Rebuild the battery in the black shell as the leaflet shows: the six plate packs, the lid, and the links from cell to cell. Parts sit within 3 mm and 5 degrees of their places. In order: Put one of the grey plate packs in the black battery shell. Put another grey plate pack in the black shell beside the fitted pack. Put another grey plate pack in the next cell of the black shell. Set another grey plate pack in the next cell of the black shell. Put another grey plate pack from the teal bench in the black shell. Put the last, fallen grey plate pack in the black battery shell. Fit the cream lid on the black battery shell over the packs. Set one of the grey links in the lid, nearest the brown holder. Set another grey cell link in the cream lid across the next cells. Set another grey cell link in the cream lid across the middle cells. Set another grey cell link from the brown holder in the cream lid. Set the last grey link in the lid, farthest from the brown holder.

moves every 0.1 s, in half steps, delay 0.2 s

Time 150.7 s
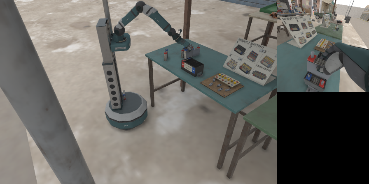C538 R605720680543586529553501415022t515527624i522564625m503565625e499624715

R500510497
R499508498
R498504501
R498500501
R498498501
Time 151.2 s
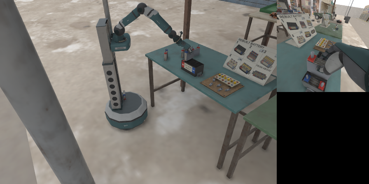C538 R606724678544585528553501415022t515527624i522564625m503564625e501626714

hold
hold
hold
hold
hold
R498492501
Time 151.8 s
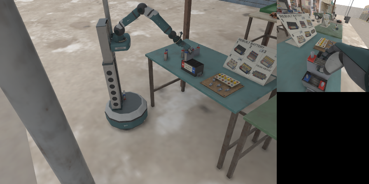C538 R606724679544585528553501415022t515527624i522564625m503564625e501626714

hold
hold
hold
R498498501
R497502500502502499500
R497504500
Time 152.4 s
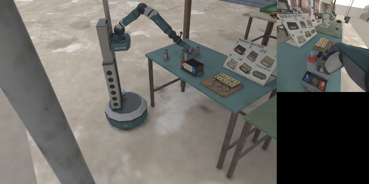C538 R606724679544585528553501415022t515527624i522564625m503564625e501626714

R498506501502502499500
R498506501
R498508501
R497506500
R497506500
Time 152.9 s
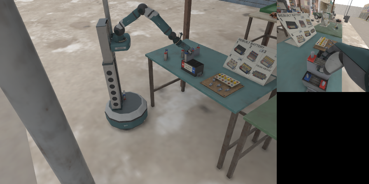C538 R606727679545585529552502415022t515527624i522564625m503564625e502628713

R498502501
R498500501
hold
hold
hold
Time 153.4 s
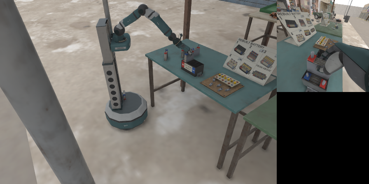C538 R606729679545585529552502415022t515527624i522564625m503564625e503629713

R498504501
R500516503
R500530503
R501538502
R501538502
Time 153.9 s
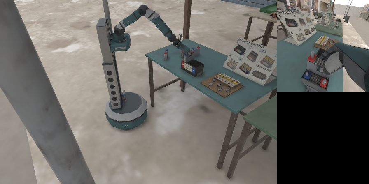C538 R606734679545585529552502415022t515527624i522564625m503564625e505631712

R500534503
R500524503
R498514501
R498506501
hold
